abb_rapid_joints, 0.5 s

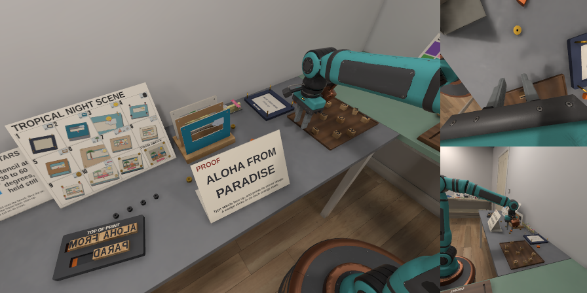R joints 17 -4 110 3 75 88, 578 -150 104, 0 5 -100, 96 -28 -1, 33. Base. Camera 253 432 632, 57 -37 -73, -59 -80 -6
MoveAbsJ [17.4,-4.3,110.3,3.1,74.8,88.0], vmax, fine, tool0;
g_MoveTo 33.0;
Set_base [0.0,0.0,0.0];

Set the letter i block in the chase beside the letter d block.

MoveAbsJ [25.6,-1.8,113.3,0.0,68.6,74.1], vmax, fine, tool0;
g_MoveTo 33.5;
